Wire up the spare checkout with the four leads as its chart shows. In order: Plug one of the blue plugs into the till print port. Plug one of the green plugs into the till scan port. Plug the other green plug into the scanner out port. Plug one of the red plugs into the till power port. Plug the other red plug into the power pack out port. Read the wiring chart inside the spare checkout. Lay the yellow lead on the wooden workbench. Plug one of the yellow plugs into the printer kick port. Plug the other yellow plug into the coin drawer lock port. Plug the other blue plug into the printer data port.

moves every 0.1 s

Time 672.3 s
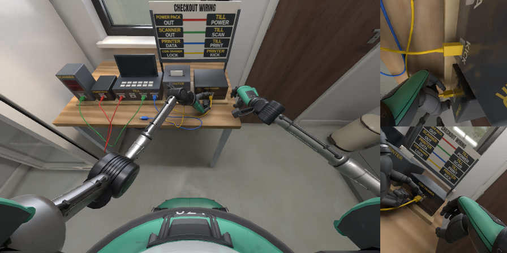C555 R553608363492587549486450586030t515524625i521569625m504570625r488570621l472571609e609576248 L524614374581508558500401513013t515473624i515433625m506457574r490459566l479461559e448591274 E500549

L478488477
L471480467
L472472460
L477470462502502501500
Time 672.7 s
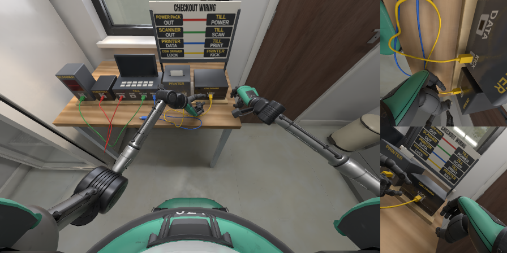C555 R553608363492587549486450586030t515524625i521569625m504570625r488570621l472571609e609576248 L514607362581508558500401513013t515473624i515433625m506457574r490459566l479461559e439597264 E500549

L479476474507505504500e473504485
L479486488512507507500
L478493499515509509500
L479497503516510509500
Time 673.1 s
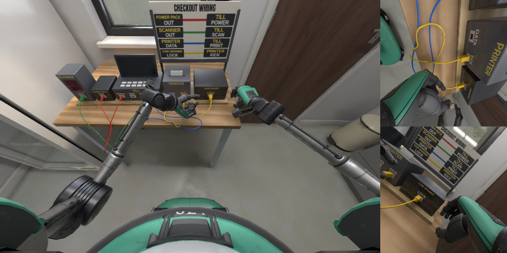C555 R553608363492587549486450586030t515524625i521569625m504570625r488570621l472571609e609576248 L506600355585507552509400499013t515473624i515433625m506457574r490459566l479461559e429597260 E500549

L479498505517510509500
L479498504517509509500
L479498504516509509500
L479498504516509509500
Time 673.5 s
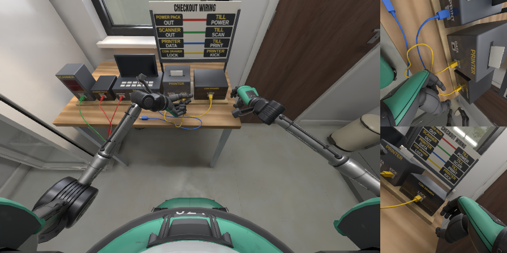C555 R553608363492587549486450586030t515524625i521569625m504570625r488570621l472571609e609576248 L498599357590507542519405475013t515473624i515433625m506457574r490459566l479461559e420595259 E500549

L479498505516509509500
L479498504515509510500
L478499502515509511500
L478499501515508512500
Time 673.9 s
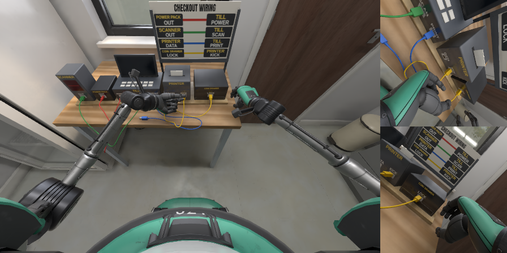C555 R553608363492587549486450586030t515524625i521569625m504570625r488570621l472571609e609576248 L490599358594512532527416453013t515473624i515433625m506457574r490459566l479461559e412592257 E500549

L478500500514507513500e478489495
L478499500514507513500
L478499500514508513500
L479500500514508512500
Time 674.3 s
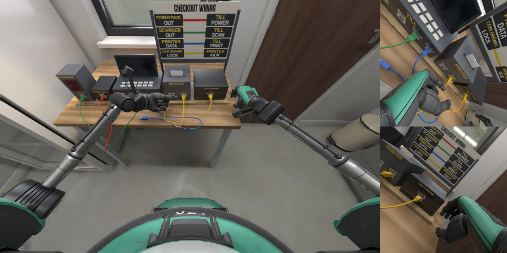C555 R553608363492587549486450586030t515524625i521569625m504570625r488570621l472571609e609576248 L481600358594523526534433434013t515473624i515433625m506457574r490459566l479461559e404588255 E500549

L479500501514507512500
L478500500514507513500
L478500500514507513500
L478500499514507514500
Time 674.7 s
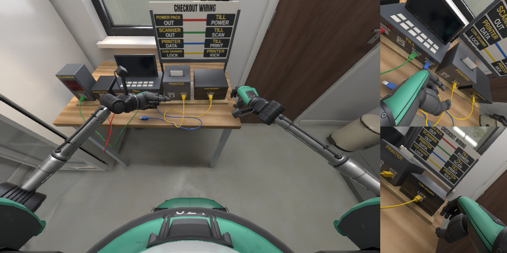C555 R553608363492587549486450586030t515524625i521569625m504570625r488570621l472571609e609576248 L472600358591534522537454419013t515473624i515433625m506457574r490459566l479461559e397584253 E500549

L478499499513507515500
L477499499512507515500
L477499499511506515500
L477500499511506516500
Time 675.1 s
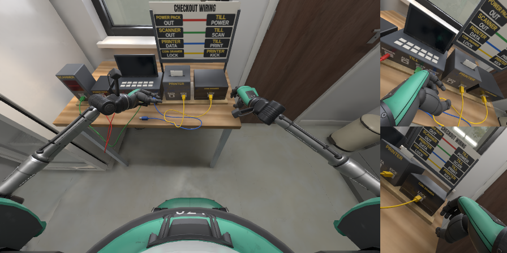C555 R553608363492587549486450586030t515524625i521569625m504570625r488570621l472571609e609576248 L462601358585549521536476410013t515473624i515433625m506457574r490459566l479461559e390578250 E500549

L478499499512506516500
L478499499512506516500
L478500498511506515500
L477500498511506516500
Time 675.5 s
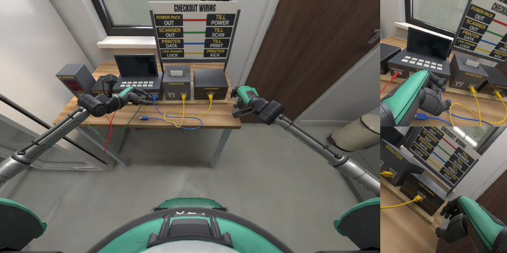C555 R553608363492587549486450586030t515524625i521569625m504570625r488570621l472571609e609576248 L453601358574563523531499405013t515473624i515433625m506457574r490459566l479461559e385572248 E500549

L477500498512506516500
L478498498511506516500
L478497498510506516500
L477496499509505517500
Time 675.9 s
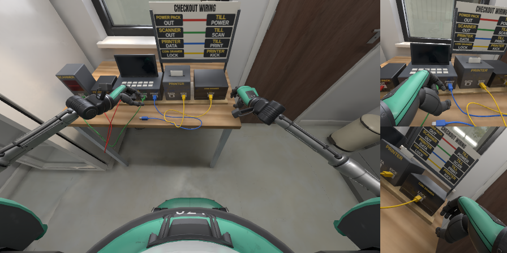C555 R553608363492587549486450586030t515524625i521569625m504570625r488570621l472571609e609576248 L443601357561574528520519404013t515473624i515433625m506457574r490459566l479461559e380565245 E500549

L477496499509505518500
L477496498509505518500
L477496498509505518500
L477496498509505518500
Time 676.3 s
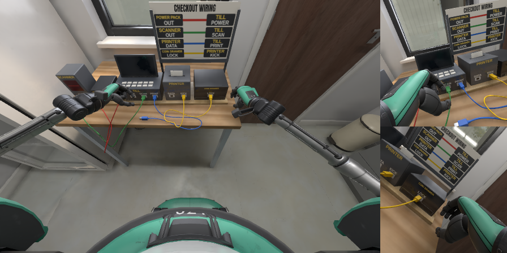C555 R553608363492587549486450586030t515524625i521569625m504570625r488570621l472571609e609576248 L433600357543583534507535407013t515473624i515433625m506457574r490459566l479461559e376558242 E500549

L477495498509505518500
L477496497508505518500
L477496498508505518500
L478497498508504517500
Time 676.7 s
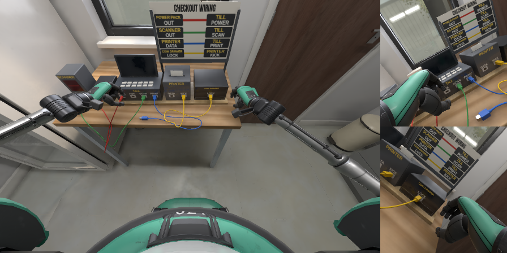C555 R553608363492587549486450586030t515524625i521569625m504570625r488570621l472571609e609576248 L423598356524587542490546412013t515473624i515433625m506457574r490459566l479461559e373551240 E500549

L481498498507504515500
L486498498505503511500
L492498499503502506500
hold
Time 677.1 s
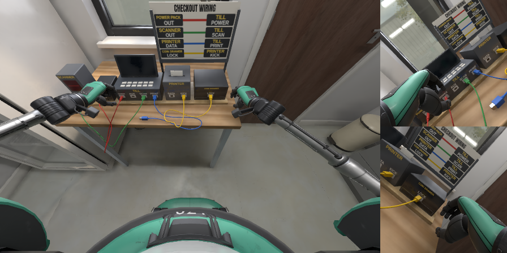C555 R553608363492587549486450586030t515524625i521569625m504570625r488570621l472571609e609576249 L417597356513587548479550416013t515473624i515433625m506457574r490459566l479461559e372547238 E500549

hold
hold
R495489492500498500500 L500500500
R491477483500496500500
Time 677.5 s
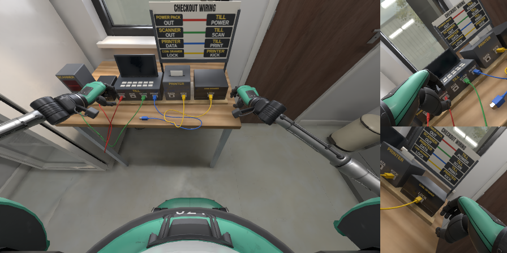C555 R552605361491587549485450585030t515524625i521569625m504570625r488570621l472571609e610576248 L417597356513587548478550416013t515473624i515433625m506457574r490459566l479461559e372547237 E500549

R488468477500494500500 L500500500
R487468476500493500500
R488470478500494500500
R490474482500495500500
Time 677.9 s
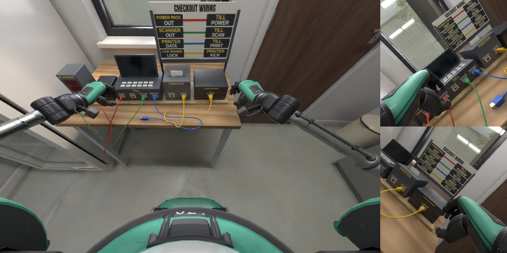C555 R547593352487587548478450584030t515524625i521569625m504570625r488570621l472571609e616568246 L417598356513587548478550416013t515473624i515433625m506457574r490459566l479461559e372547238 E500549

R494484489
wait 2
R500500500
hold
Rt500499500i500502500m500499499
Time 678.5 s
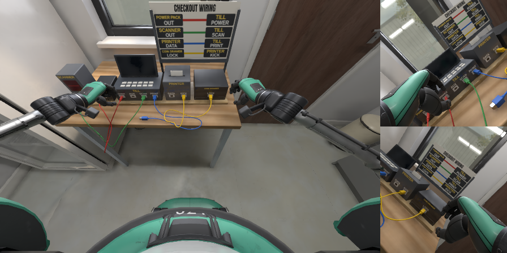C555 R546590350487587548477450583030t515524625i521569625m504570625r488570621l472571609e617566245 L417598356513587548478550416013t515473624i515433625m506457574r490459566l479461559e372547238 E500549

Rt500492501i500511502m501491494r500495498l500499500
Rt499479502i497523502m501478478r501479485l503486495
Rt500470499i495529499m502478463r502472468l506471480
Rt500473497i495524496m503485460r502477454l506471463
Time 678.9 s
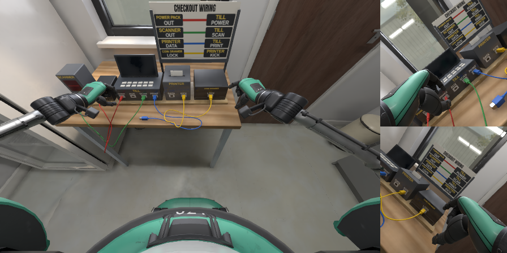C555 R546590350487587548477450583057t515500626i517597627m506546594r489544597l478548596e617566245 L417598356513587548478550416013t515473624i515433625m506457574r490459566l479461559e372547238 E500549

Rm502497476r501491461l502483459
Rm500499488r501499482l501497472
Rm500499495r500500496
Rr500500498l501500496
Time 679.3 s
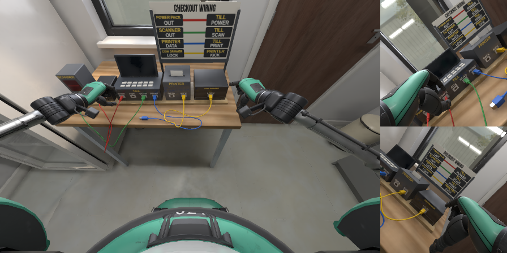C555 R546590350487587548477450583070t515488623i515604624m506544575r490539569l478539561e617566245 L417598356513587548478550416013t515473624i515433625m506457574r490459566l479461559e372547238 E500549

Rm500500498r500501497
Rr500501497
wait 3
B500503500
B500513501
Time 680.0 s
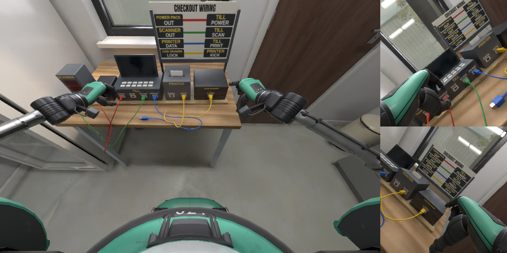C555 R546590350486587548477450583071t515488623i515604624m506544574r490540566l479539560e617566245 L417598356513587548478550416013t515473624i515433625m506457574r490459566l479461559e372547238 E500549

B500526502
B500539502
B500545503
B500546503
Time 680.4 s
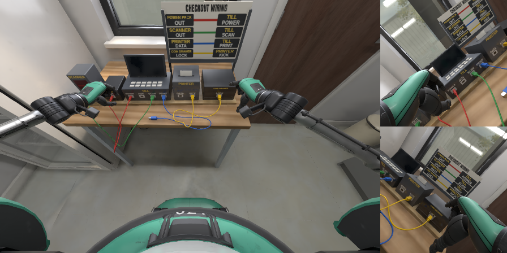C555 R546590350486587548477450583071t515488623i515604624m506544574r490540566l479539560e617566245 L417598356512587548478550416013t515473624i515433625m506457574r490459566l479461559e372548238 E500549

B500538502
B500526501
hold
hold
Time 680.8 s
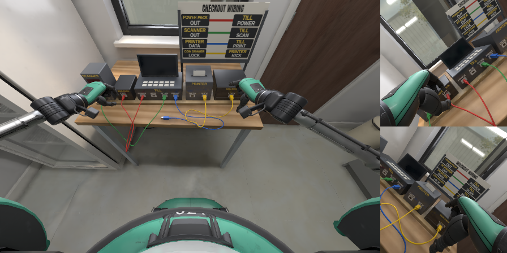C555 R546590350487587548476450583071t515488623i515604624m506544574r490540566l479539560e619566245 L417598356513587548479550416013t515473624i515433625m506457574r490459566l479461559e373547237 E500549

hold
hold
hold
hold
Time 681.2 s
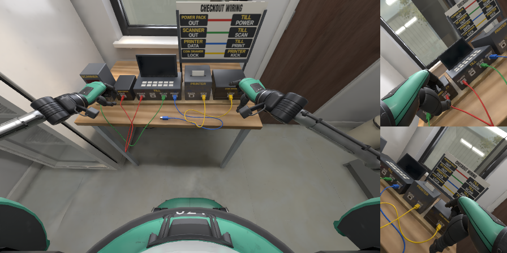C555 R546590350487587548477450583071t515488623i515604624m506544574r490540566l479539560e617566245 L417598356513587548478550416013t515473624i515433625m506457574r490459566l479461559e372547238 E500549

hold
hold
hold
hold
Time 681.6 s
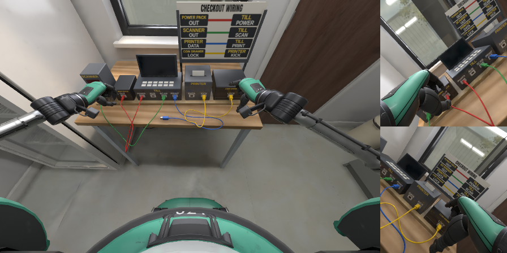C555 R546590350487587548477450583071t515488623i515604624m506544574r490540566l479539560e617566245 L417598356513587548478550416013t515473624i515433625m506457574r490459566l479461559e372547238 E500549

hold
hold
hold
hold
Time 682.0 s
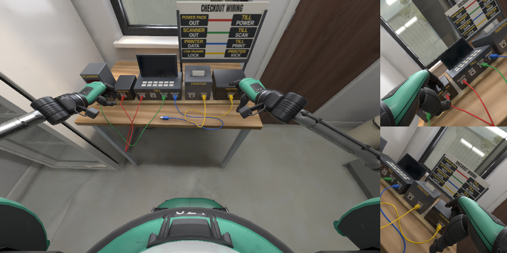C555 R546590350487587548477450583071t515488623i515604624m506544574r490540566l479539560e617566245 L417598356513587548478550416013t515473624i515433625m506457574r490459566l479461559e372547238 E500549

hold
hold
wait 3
Re505489504
Re508480507
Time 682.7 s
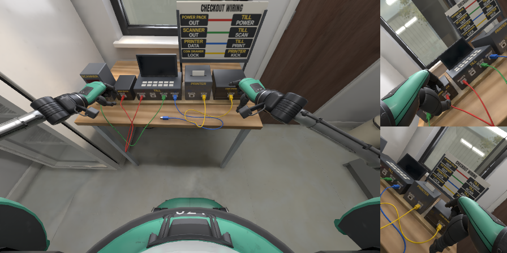C555 R546590350487587548477450583071t515488623i515604624m506544574r490540566l479539560e618564246 L417597356513587548478550416013t515473624i515433625m506457574r490459566l479461559e372547238 E500549

Re509476508
Re507478507
Re505480507
Re504481506
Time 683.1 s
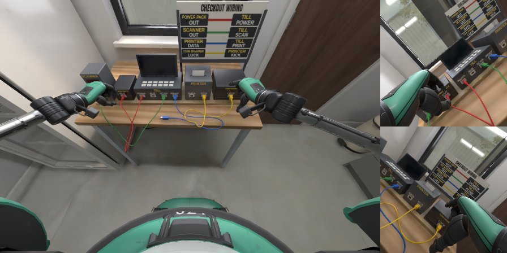C555 R546590350487587548477450583071t515488623i515604624m506544574r490540566l479539560e621556249 L417597356513587548478550416013t515473624i515433625m506457574r490459566l479461559e372547238 E500549

Re503484505
hold
hold
hold
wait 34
